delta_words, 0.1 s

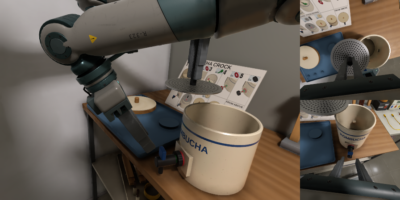R 3 227 347, 53 83 16, 30 0 -96, 45. L 143 99 519, 0 100 0, 48 0 -88, 18. Base. Camera 355, 2 35 94, 100 -6 0

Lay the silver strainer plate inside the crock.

R right 0 L right 32 up 3 near 69 ccw 1 close 18
